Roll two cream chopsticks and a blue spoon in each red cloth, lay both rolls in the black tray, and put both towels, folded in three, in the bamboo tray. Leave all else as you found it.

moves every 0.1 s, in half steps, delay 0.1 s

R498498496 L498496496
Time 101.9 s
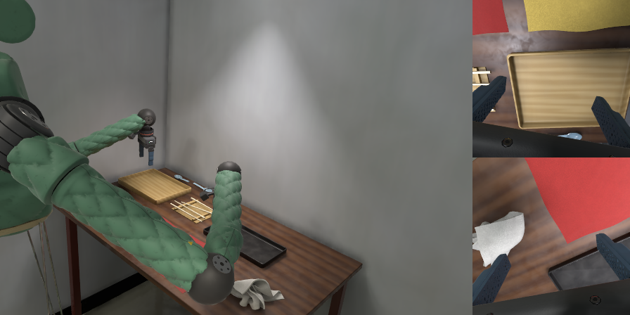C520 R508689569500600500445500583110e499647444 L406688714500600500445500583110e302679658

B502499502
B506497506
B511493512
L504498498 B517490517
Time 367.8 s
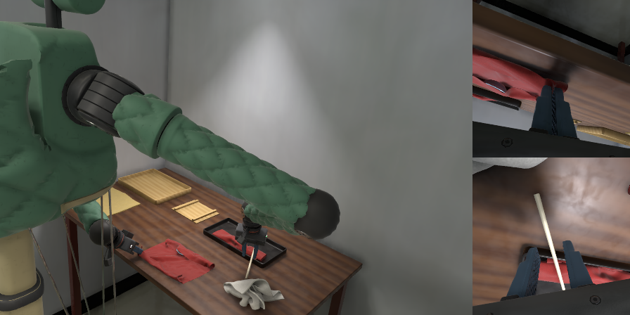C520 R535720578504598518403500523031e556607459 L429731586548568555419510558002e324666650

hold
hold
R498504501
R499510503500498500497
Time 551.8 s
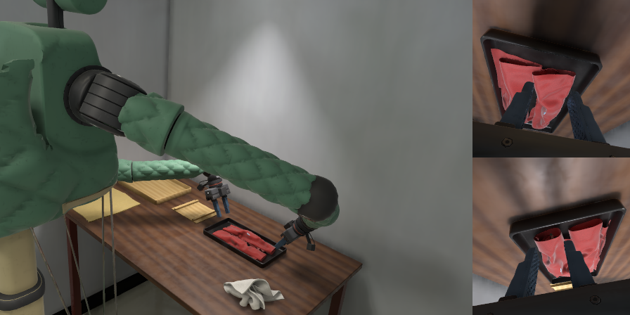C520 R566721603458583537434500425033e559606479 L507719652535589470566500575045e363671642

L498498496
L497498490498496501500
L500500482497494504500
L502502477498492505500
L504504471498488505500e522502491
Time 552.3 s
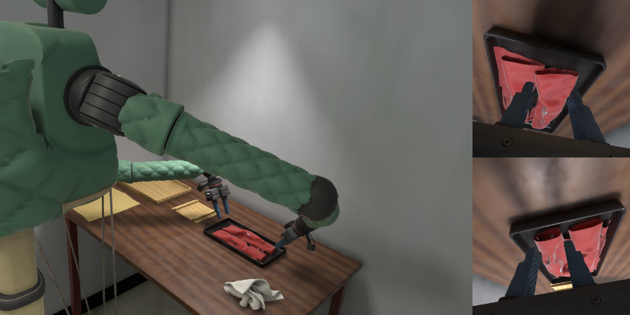C520 R566721603458583537434500425033e559606479 L507719650535589470564501577045e364672641

L504504467497486508500e522502491
L505504460497484508500e525504488
L506504453498482510500e524504486
L505504451496480511500e525504483
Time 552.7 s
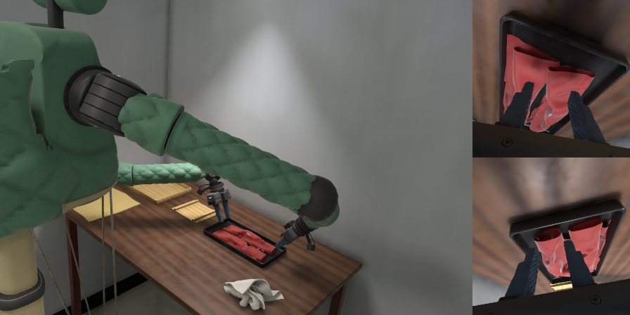C520 R566721603458583537434500425033e559606479 L509721642533590472555506583045e365673638

L507504445496476511500e528506480
L507506437496474511500e529508477
L507502434496472511500e528508475
L507502429497470513500e528508475
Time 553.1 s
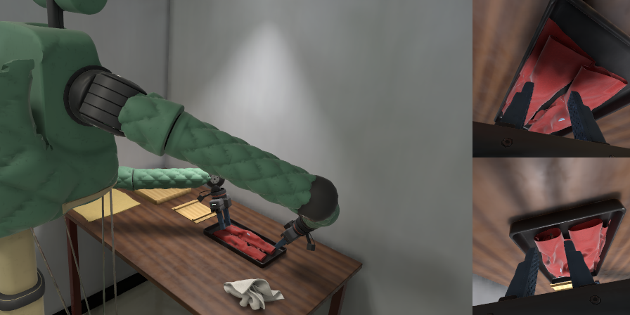C520 R566721603458583537434500425033e559606479 L511723630530592475539512591045e367675634

L507502428496468511500e529508472
L508498425498468510500e528510471
L507496423498466510500e528508471
L507494419497462508500e529508468
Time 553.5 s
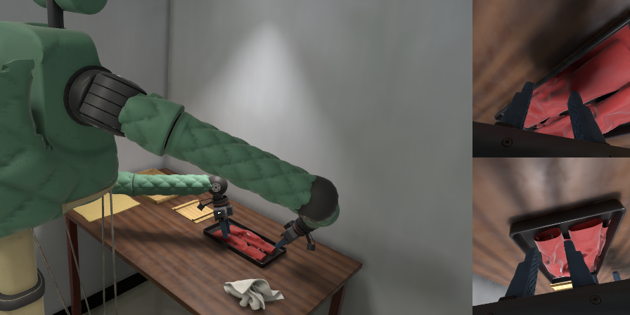C520 R566721603458583537434500425033e559606479 L513723614527594480514516598045e371678628

L507490419496462506500e526508467
L507490414496460504500e528510466
L504488418497460504500e526508467
L504484418497460504500e528506466
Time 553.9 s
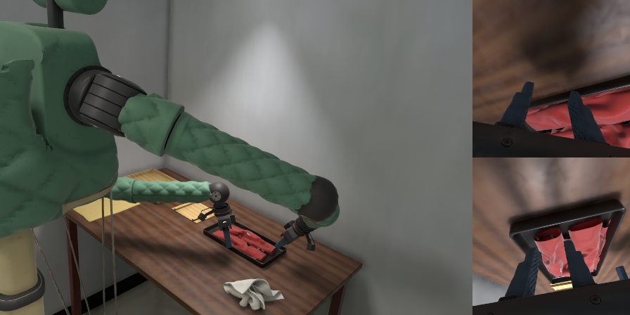C520 R566721603458583537434500425033e559606479 L515722596527595486484519597045e374681621

L504480418496458502500e527506464
L504478418495458498500e525508465
L500478420495458498500e523506466
L499476422494460496500e523504466
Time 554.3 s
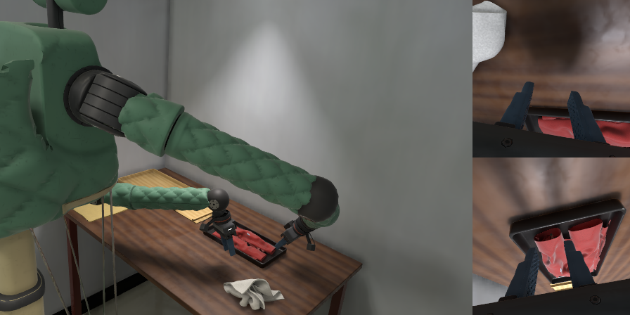C520 R566721603458583537434500425033e559606480 L516719578530595492455521587045e377683613

L500472424493462495500e523504466
L500472428493462495500e524504468
L499472434493464495500e523502471
L498472436492464493500e521502470
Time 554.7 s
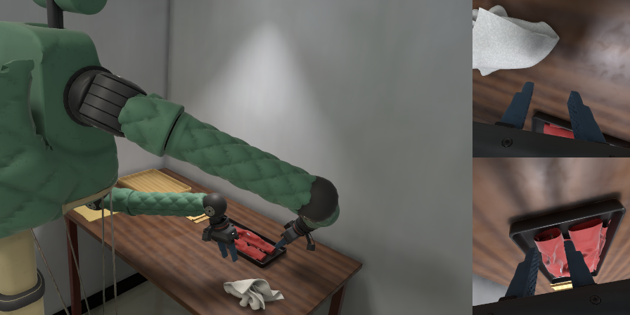C520 R566721603458583537434500425033e559606480 L516714561534594497432527568045e380684606

L497470439492466493500e519502471
L496470442492468493500e518502473
L498472450491472491500e518500478
L497472453491474491500e518500478
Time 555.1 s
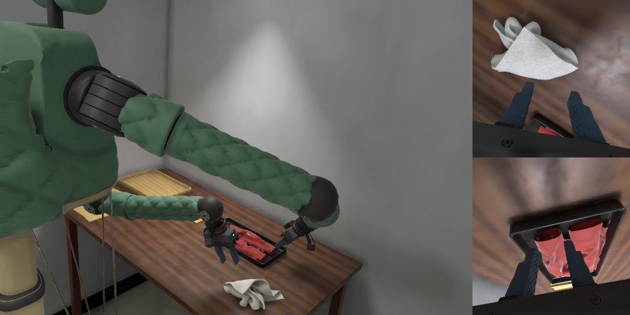C520 R566721603458583537434500425033e559606480 L516708548539592501418534546045e382685600

L495474458492476493500e516500479
L495478462493480495500e515500481
L495480467495482494500e514498484
L496482473495484494500e513498487
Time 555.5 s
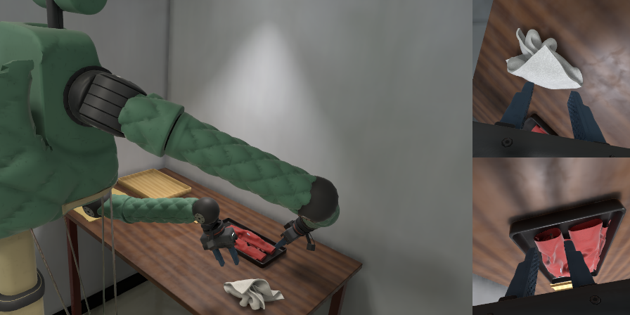C520 R566721603458583537434500425033e559606480 L515703538544590503413541528045e384686595

L497484479496488496500e513498489
L495488485496492497500e512498492
L496492491497494499500e511498495
L497494495
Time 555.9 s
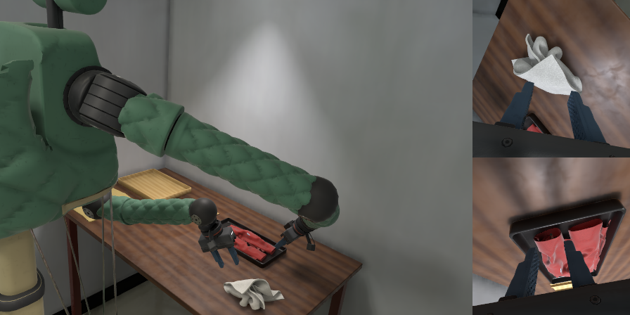C520 R566721603458583537434500425033e559606480 L515700534546589504412545518045e385686593

L497496499
hold
hold
hold
R506484486499500498503 L500500500499500498503
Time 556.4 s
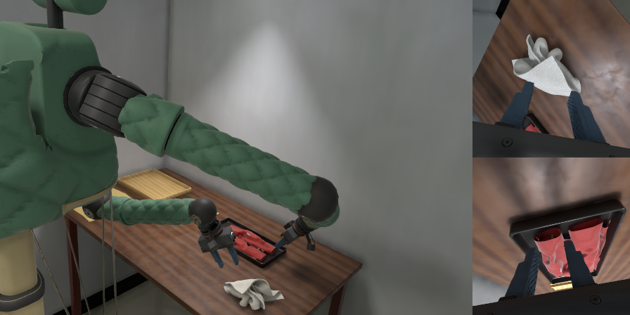C520 R566721603458583537434500425033e559606480 L515700533546589505412545517045e385686593

R516470470497498495506 L500502500499500498509
R528464453494496492500e508470480 L502506499
R533466441490492489503e509464478 L504510500500500500505
R541472429487488487500e508470480 L505512502
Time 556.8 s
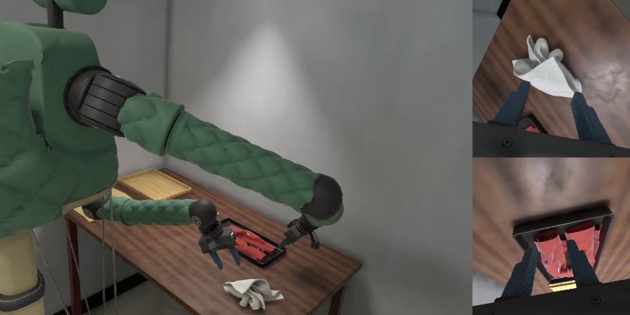C520 R569717597460585534435500424039e561601475 L516701533546588504412545517054e385686592

R538480423485484487503e505472479 L505512502502500499506
R538482419482482486500 L505512502
R533486417482482486504 L505516502500500500505
R521492416482482486500 L506516499
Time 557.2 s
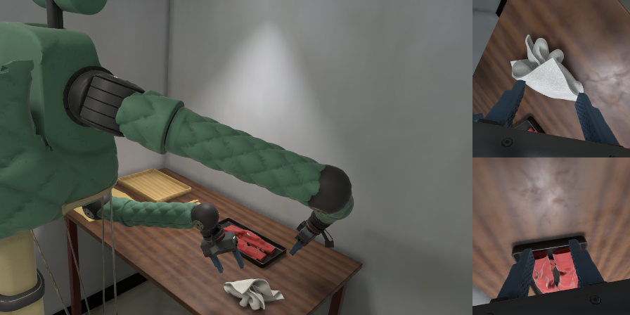C520 R579712580466592521444498417045e562593468 L517704533546588505412545517065e385686592

R512498416482480486504 L506516499500500500505
R499504411482478486500e500486482 L507516501
R486510413482478486500e498486479 L508516503
R474514428487478487500e498492483 L509516500
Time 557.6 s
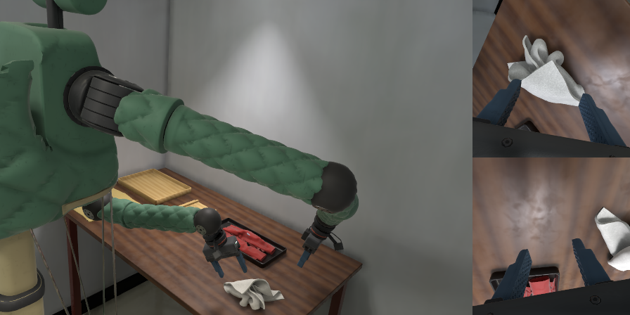C520 R582713561474596504456492411053e562588460 L519709534546589505412545517075e386686591

R466516445490478489503 L507518501
R468516462494482492500 L505512502
R476514474495488494500 L504510503
R485506487
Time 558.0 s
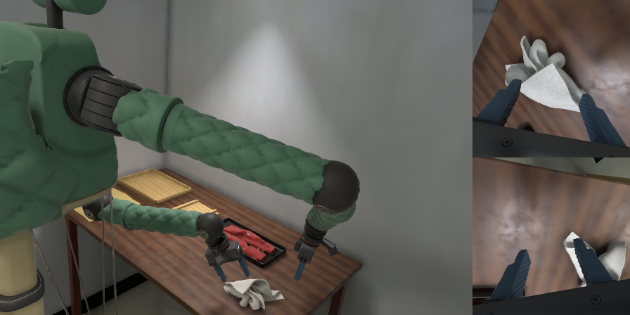C520 R576717549482598493470488405056e561586454 L522713534546589505412545517075e386686591

hold
L497496499
hold
L497498499
L502502499
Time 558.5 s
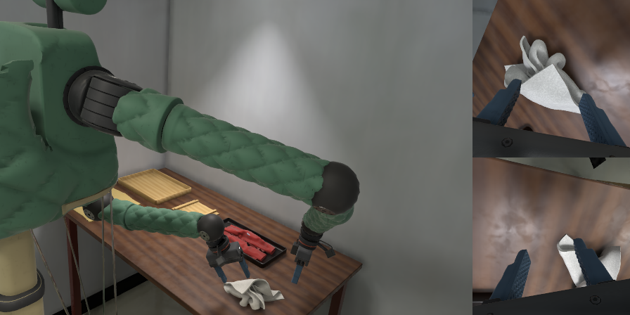C520 R574718547483598492472487405056e561586454 L522714534546589505412545517075e387686590

L506508499
L509514500e518494500
L509518500500500500497e518494500
L512520501e517494494
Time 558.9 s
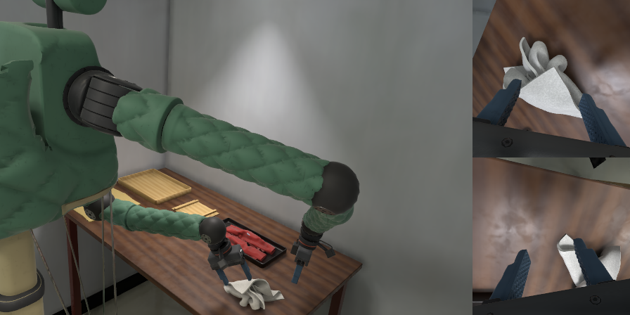C520 R574718547483598492471487405056e561586454 L524717534546589505412545517075e388686590

L512520501e516494492
L511520499e516496492
L509520500e516496492
L509520500e516494492
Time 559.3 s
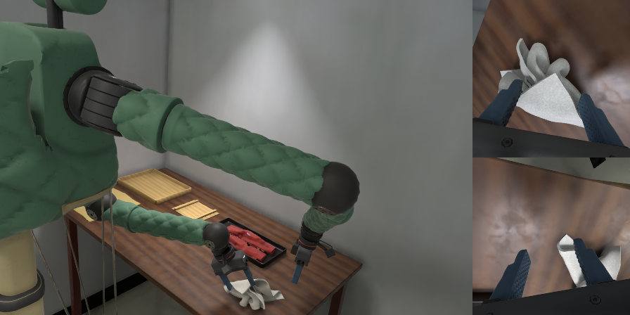C520 R574718547483598492471487405056e561586454 L527722534546589505412545517072e389685589

L507516501e517494494
L505512502
L503506501499500498497
L500502500
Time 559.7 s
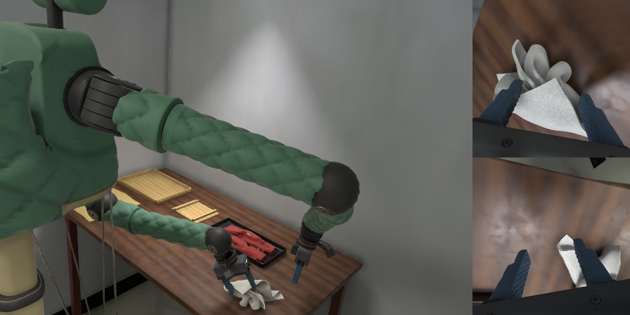C520 R574718547483598492471487405056e561586454 L529726534546589505412545517072e391685588

hold
L497498499
hold
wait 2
L498496501500500500493
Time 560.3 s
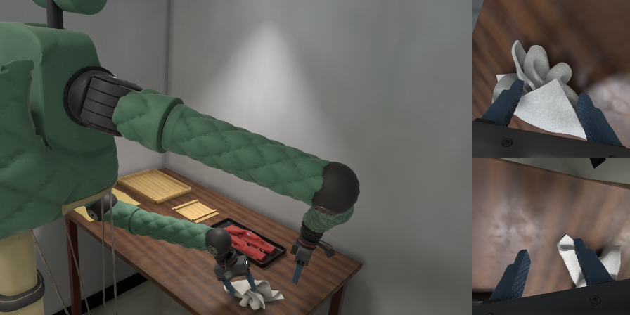C520 R574718547483598492471487405056e561586454 L529726534547588504412545517069e390685588

hold
hold
L498498501500500500497
hold
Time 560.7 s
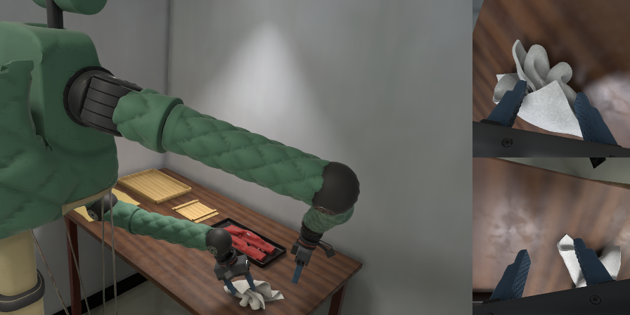C520 R574718547483598492471487405056e561586454 L530726534546588504412545517059e391685588

hold
L496496500500500500493
hold
L498496501500500500497
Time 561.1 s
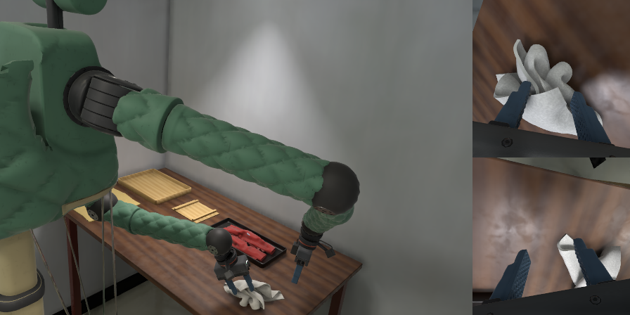C520 R574718547483598492471487405056e561586454 L529726534546589504412545517052e391685588

hold
hold
L496498500500500500493
hold
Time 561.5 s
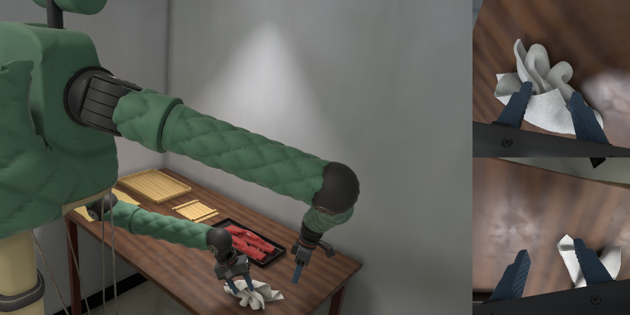C520 R574718547483598492471487405056e561586454 L530726534546589504412545517042e391685588

L498496501500500500497
hold
hold
L498498501499500498493
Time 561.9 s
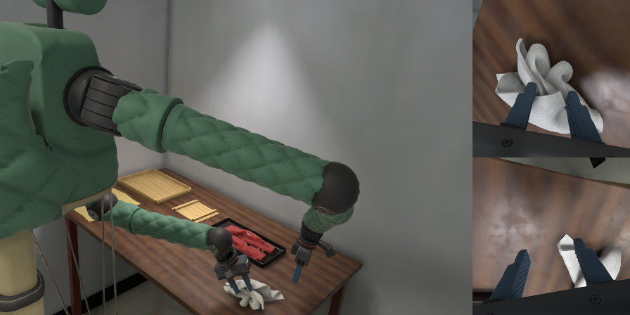C520 R574718547483598492471487405056e561586454 L530726535546589504412545517039e391685588

hold
L496496502500500500497
hold
hold
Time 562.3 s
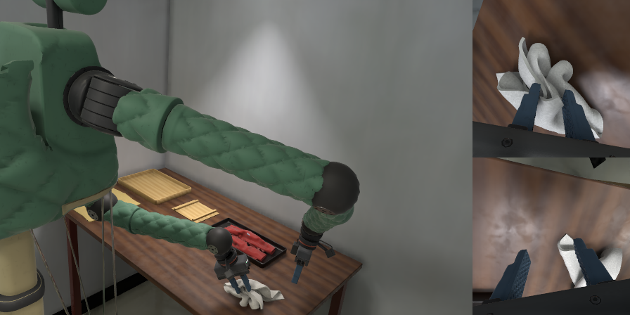C520 R574718547483598492471487405056e561586454 L530726535546589504412545516029e390685589

L497498499502500499493
hold
L498496501500500500497
hold
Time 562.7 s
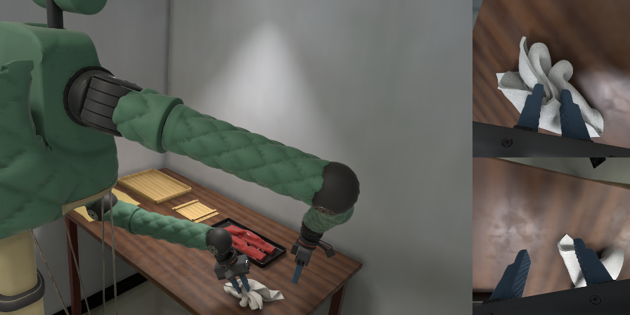C520 R574718547483598492471487405056e561586454 L530726535546588505412545517019e390685588

hold
L497498499500500500493
hold
L496496502500500500497
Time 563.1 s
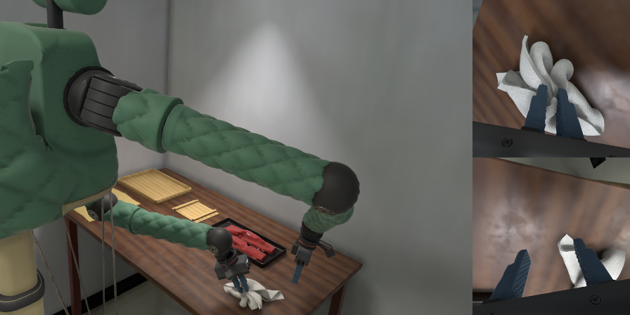C520 R574718547483598492471487405056e561586454 L530726535546589504412545517012e391685588

hold
hold
L497498499500500500497
hold
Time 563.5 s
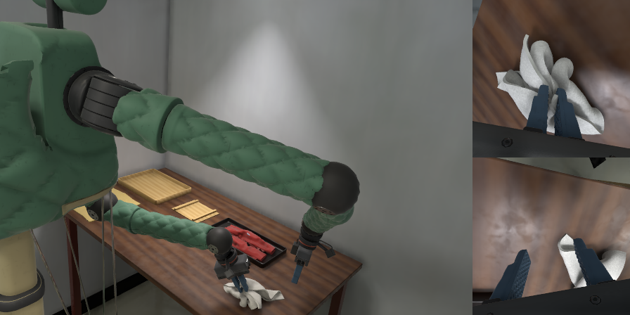C520 R574718547483598492471487405056e561586454 L530726535546589504412545517006e390685589

L498496501499500498497
hold
hold
L497496499500500500504
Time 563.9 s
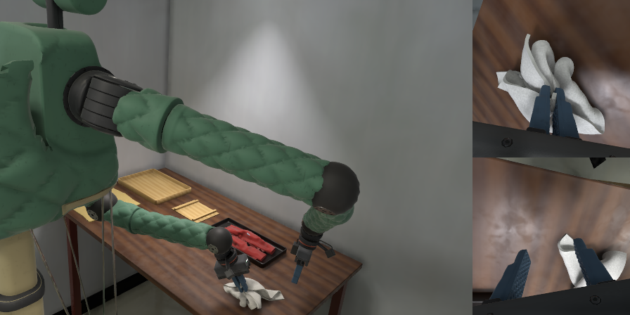C520 R574718547483598492471487405056e561586454 L530726535546588504412545516006e390685589

hold
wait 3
R491498495503502496500 L496490500
R486502489504504496500 L494480501
R480506483505506493500 L492472502
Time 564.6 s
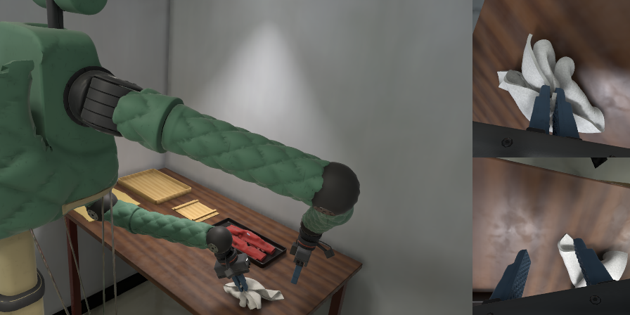C520 R573718546485599493470489405056e561586453 L529725535546589504412545516006e390685589

R476508483506510490503 L492468502e512492507
R477508485504510489500 L491466504e514492511
R478510486504510489500 L491466509
R479514488503508492500 L491468513
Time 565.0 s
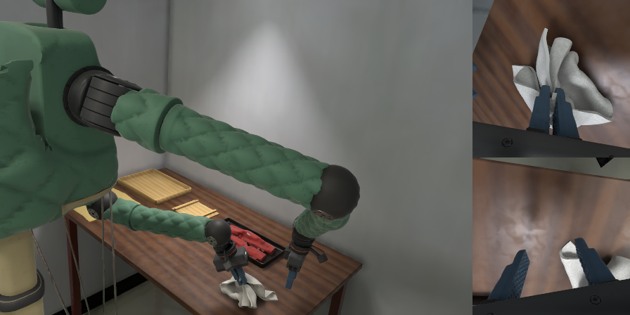C520 R569721543491600497463494407059e559586448 L528718536546589504412545516006e390685591

R479514490503508492500 L490470516
R481514494503508492500 L488472517
R484510495503506492500 L490476516
R487508495501504493500 L491480513
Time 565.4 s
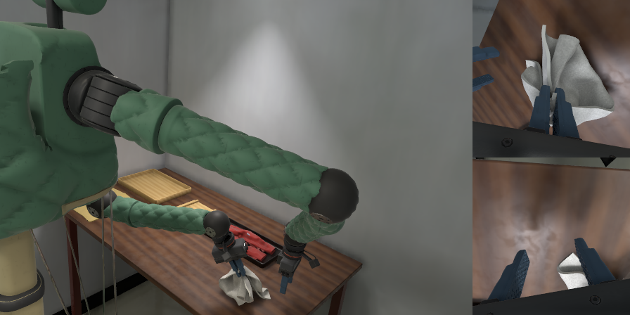C520 R566725541497600500458499409059e559587446 L526713540546589504412545516006e389685593

R492506497500504496500 L494486510
R495502498 L496490506
hold
hold
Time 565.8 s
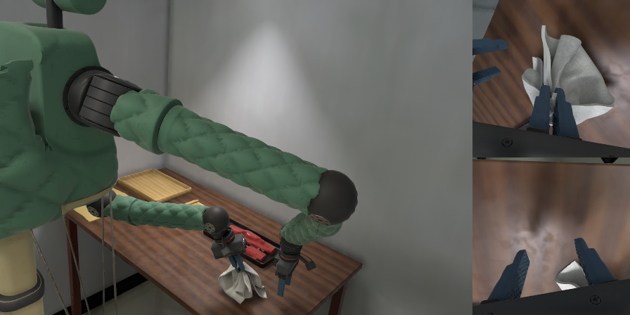C520 R564726541500600500456500410059e558588445 L526710542546589504412545516006e388685595

hold
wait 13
R496492500504502504500 L495490503
R496488500510504511500e500494496 L494480505e513492509
R495484498512504516500 L494472510
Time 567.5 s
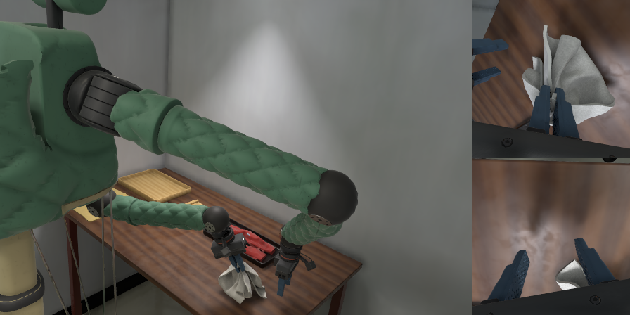C520 R564726541498600501455500411059e558588445 L525710542546589504412545516006e388685595

R493482499517506521497 L491468513
R488482499518506522500 L489466514
R488482499518506522500 L489464514
R487482500518506522500 L486466518
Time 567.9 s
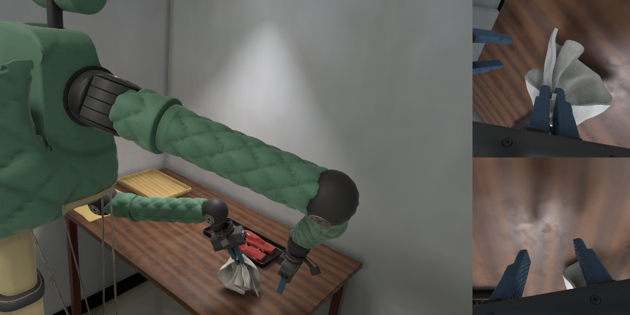C520 R563723541485598513451504413056e557585439 L524704544546588504412545516006e388684598

R487484500518506522500 L487466520e508492516
R485486501516508523500 L486466518e509492518
R481486503516508523497 L485466519
R477486503514506524500 L481468520
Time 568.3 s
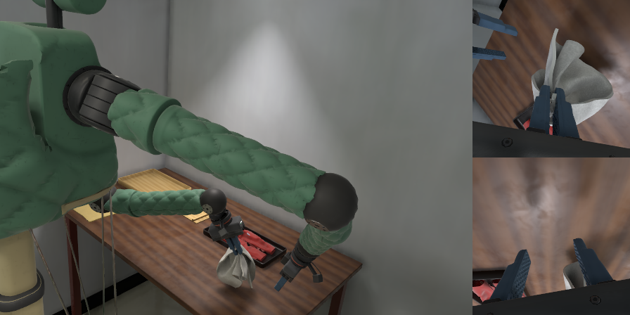C520 R561720541469591527446506416056e554586434 L522697548546588504412545516006e388683601

R474486502514506524500 L481468520
R469486504515508526500 L480466523
R467488505514508524497 L478468524
R468488507513506522500 L478470522
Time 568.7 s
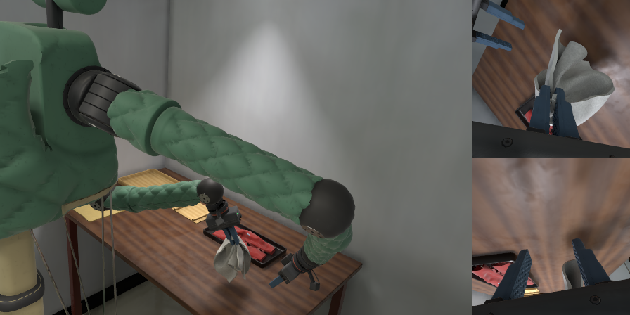C520 R556718542455581539440505420053e552588431 L518690553546589504412545516006e386683605

R472490507512506521500 L478476520e503494519
R476492505510504515500e499516507 L482480518
R479494503507502510500e500514509 L487484513
R487494502504502504500e502510508
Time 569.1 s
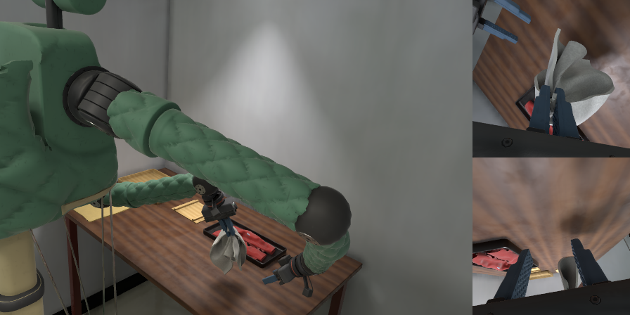C520 R550716543446569548436503423050e551591430 L514685558546589504412545516006e384682609

hold
hold
hold
hold
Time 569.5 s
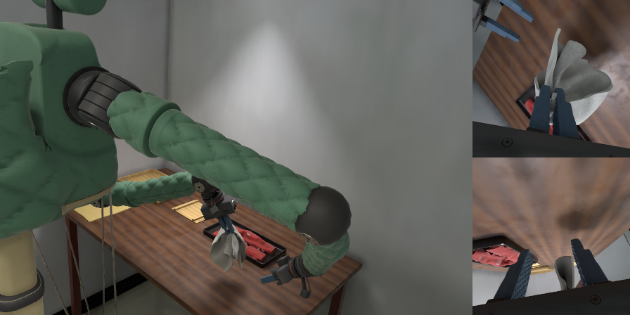C520 R549716543445567549436503424050e551591429 L514684558546589504412545516006e383682609

hold
hold
hold
hold
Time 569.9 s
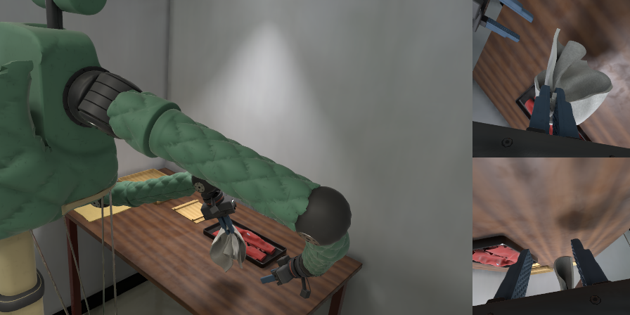C520 R549716543445567549436503424050e551591429 L514684558546589504412545516006e383682609

hold
hold
hold
hold
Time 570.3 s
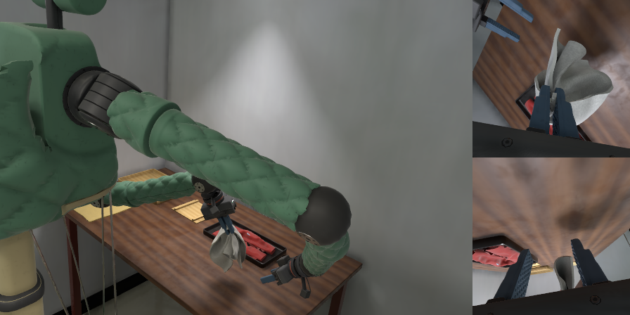C520 R549716543445567549436503424050e551591429 L514684558546589504412545516006e383682609

R487494502501500502497
R477490503499502503500
R466488503499502503493
R461488506502502504500
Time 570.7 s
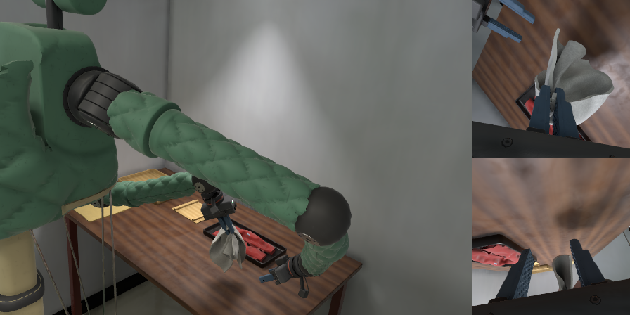C520 R547715544444566550435502424047e551591429 L514684558546589504412545516006e383682609

R458490510500502504495
R459490511500502504500
R458492514501500502496
R461496515500500500493
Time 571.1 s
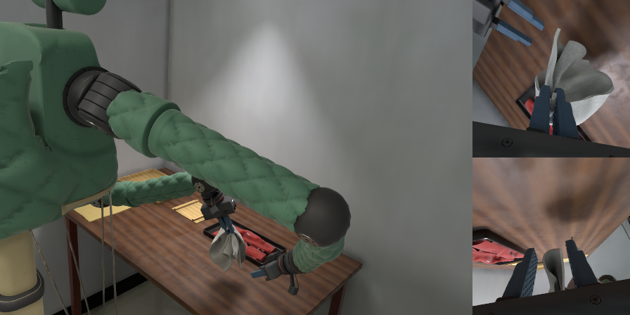C520 R538714546443565551434500425037e550591428 L514684558546589504412545516006e383682609

R461498517
R462500519e506512521
R463500520e507510523
R465500524e507512523
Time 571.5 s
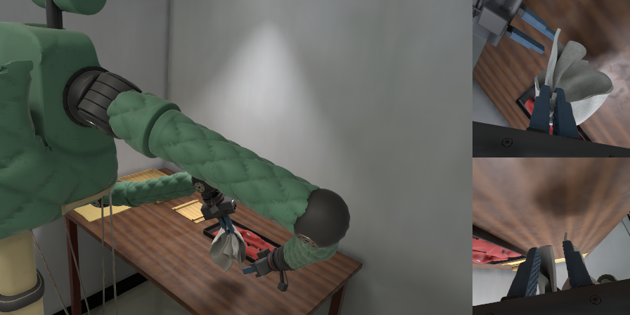C520 R530714549443564551434500425030e551592430 L514684558546589504412545516006e383682609

R469502522
R472502520500500500497
R478500515
R483500511
